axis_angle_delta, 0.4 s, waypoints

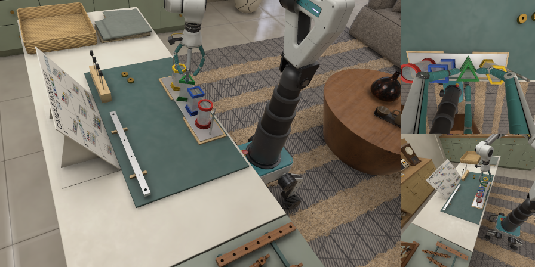R 423 -165 925, 1 -1 -100, -49 -87 0, 51, tips 0 -32 199, 27 16 200, -28 16 200. Base. Camera 893 729 1664, -37 -58 -73, -89 44 10

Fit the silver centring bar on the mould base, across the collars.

position: 0.0 0.0 6.0; rotation: 0.86 0.51 0.04 0.5; gripper: 5.1; thumb: 0.0 -0.1 0.0; index: 0.0 0.1 0.0; middle: 0.0 0.0 0.0
base: 0.0 0.0 0.0
